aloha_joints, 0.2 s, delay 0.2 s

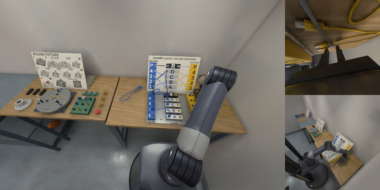R joints 26 64 59 -33 94 -39, 427 -317 32, -70 -26 -67, 35 -94 0, 25. Torso joints 502. Base. Camera 18 157 663, 63 4 -78, 6 -100 0
[0.460, 1.110, 1.021, -0.576, 1.646, -0.675, 0.22, 0.502, 0.000, 0.000, 0.000]

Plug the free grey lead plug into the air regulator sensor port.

[0.465, 1.127, 1.038, -0.578, 1.614, -0.659, 0.22, 0.502, 0.000, 0.000, 0.000]
